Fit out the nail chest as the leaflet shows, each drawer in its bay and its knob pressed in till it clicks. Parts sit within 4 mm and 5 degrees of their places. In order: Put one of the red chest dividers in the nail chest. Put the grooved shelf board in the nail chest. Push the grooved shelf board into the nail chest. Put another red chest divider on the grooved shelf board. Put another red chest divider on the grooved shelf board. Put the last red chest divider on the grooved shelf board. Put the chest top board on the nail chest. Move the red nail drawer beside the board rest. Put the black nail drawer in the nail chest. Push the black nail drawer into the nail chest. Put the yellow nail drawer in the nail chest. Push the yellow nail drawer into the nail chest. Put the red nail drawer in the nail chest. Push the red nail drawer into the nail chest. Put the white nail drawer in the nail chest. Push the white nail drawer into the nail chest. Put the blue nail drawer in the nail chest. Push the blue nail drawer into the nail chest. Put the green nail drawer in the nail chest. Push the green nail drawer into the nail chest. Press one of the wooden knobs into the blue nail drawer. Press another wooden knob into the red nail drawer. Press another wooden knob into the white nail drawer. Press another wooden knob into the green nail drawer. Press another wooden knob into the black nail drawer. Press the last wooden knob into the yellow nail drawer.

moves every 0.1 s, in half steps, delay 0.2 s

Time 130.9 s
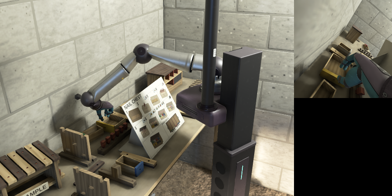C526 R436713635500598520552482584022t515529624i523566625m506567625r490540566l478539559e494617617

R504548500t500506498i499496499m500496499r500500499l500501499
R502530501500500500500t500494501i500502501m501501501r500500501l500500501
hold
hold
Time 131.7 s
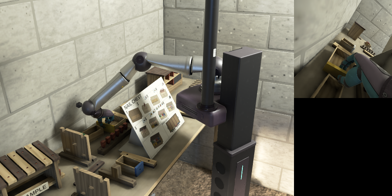C526 R436724635500598520552483583019t515530624i524564626m507564625r490540566l478539560e493626616

Rt500505500i500494500m500495500
Rt500505500i500498500m500494500
Rt500505498i499497499m499498499
Rt501513495i499493497m499495497r500500497l501501498
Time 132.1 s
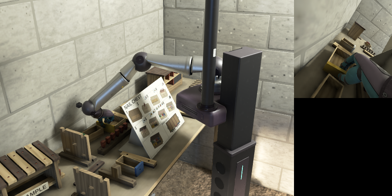C526 R436725635500598520552483583008t515535625i524557626m507558626r490540566l478539560e493627616

Rt502520492i498490496m499492495
Rt502520492i498490496m499491495r500500497l501501497
Rt502521492i498489496m499490495r500500497
Rr500500497l500500498
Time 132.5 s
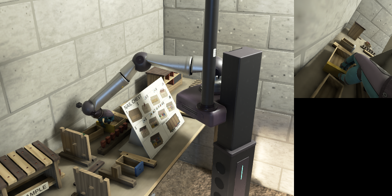C526 R436725635500598520552483583005t515536624i524556626m506556625r490540564l479540558e493627616

Rr500500497l500500498
Rt502520492r500500497l500500498
hold
Rr500501497l500501498
hold
R503482499
R503456499r499501499l500501498
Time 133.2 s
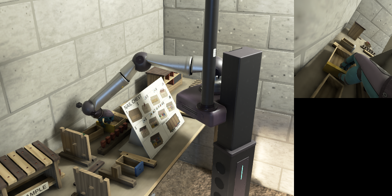C526 R436725635500598520552483583004t515536624i525556626m505556625r490541558l478541553e493627616

R510420506502496501500
R522390519504488500500
R544374541510476497500i497488495m500490495r500502499
R567374565515462495500
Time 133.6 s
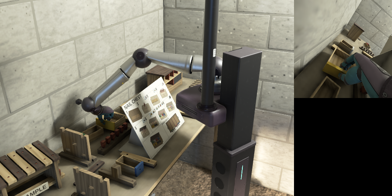C526 R436717635500598520552483584004t515536624i525556626m505557625r490542557l478542551e493622617

R587380581517450494500
R598386591520444493500
R603390594521442491500
R609398596523444492500e608362520
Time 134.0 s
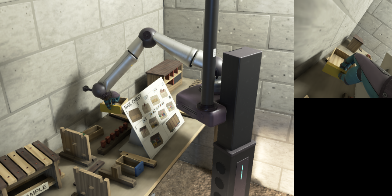C526 R446698646496596527532475591004t515536624i524556626m506556625r490543556l478542551e501599625

R614412600521448491500
R620430605521452491500
R625444609519454490500
R631454611519456490500
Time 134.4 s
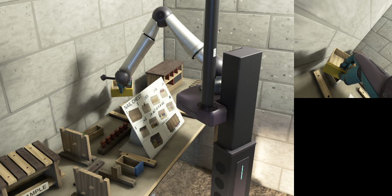C526 R462682662490593537502463593004t515536624i524555626m506556625r490543556l478542551e519576630

R633458611518458492500
R633462610518458492500
R638474603516458493500
R645494591511458494500
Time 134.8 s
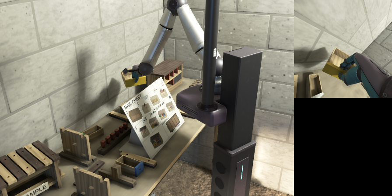C526 R482674680485589543477455586004t515536624i524555626m506556625r490543556l478542551e536563632

R654518573507458494500e609498562
R660542551500460496500
R662558535495462496500
R661568528493462497500
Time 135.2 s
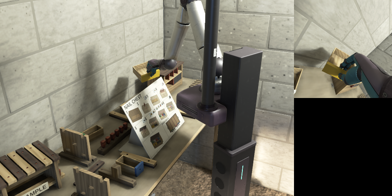C526 R505673695479587544457451576004t515536624i524555626m506557625r490543556l478542551e553558637

R660570525493462497500t503520493
R660570525493462497500
R657572533492464499500
R651574543492464499500
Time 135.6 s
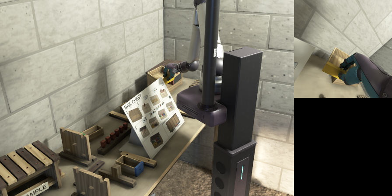C526 R531684701472589536441454567004t515536624i524555626m506556625r490543556l478542551e571564650

R630580568489466500500
R604582598487468499500
R575580617485474501500
R555574624485478501500
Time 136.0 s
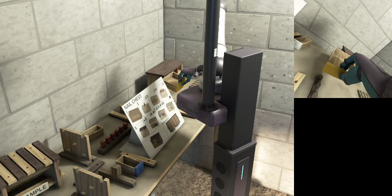C526 R554696709466590526430457557004t515536624i524555626m506556625r490543556l478542551e589574660

R542564613487482501500
R531550591491486501500
R522534564494490500500
hold
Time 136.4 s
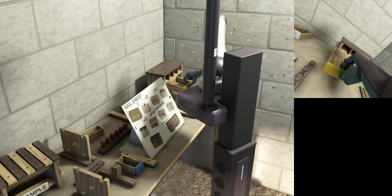C526 R563709728463592513423462551004t515536624i524555626m506556625r490543556l478542551e593592671

hold
hold
hold
hold
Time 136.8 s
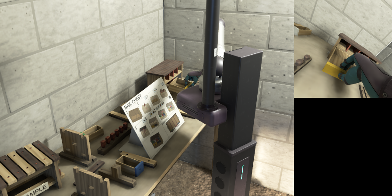C526 R565712734463592510421463549004t515536624i524555626m506556625r490543556l478542551e593600675

hold
hold
R496496499t504520492i496487495
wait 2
R499498497
